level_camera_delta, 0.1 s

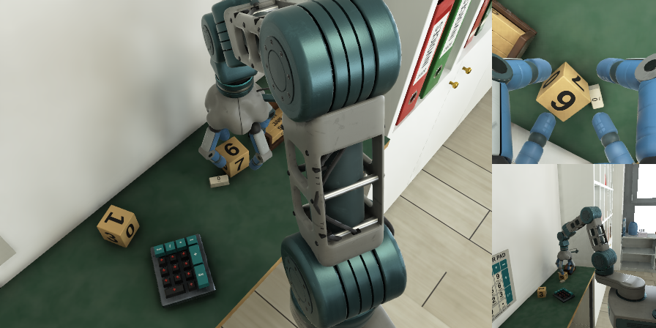R -33 691 541, 0 100 0, -77 0 -64, 67, tips 0 -43 158, 44 0 158, 0 43 158, -43 0 158. Camera 765, -2 81 59, 100 3 0

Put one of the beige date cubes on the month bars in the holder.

R502505493500502500501t500500501i500500500m500500500r500500500
